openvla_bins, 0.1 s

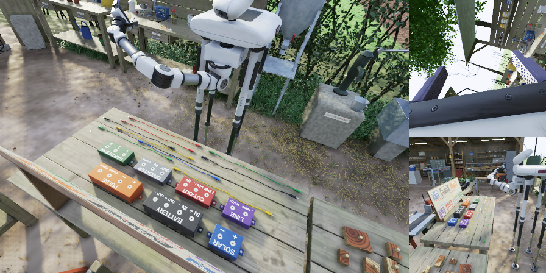R -441 -719 1045, 6 -89 44, 28 44 85, 110. Base. Camera 854, 9 -70 -71

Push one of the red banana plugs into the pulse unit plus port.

114 134 121 144 165 96 255 128 128 128
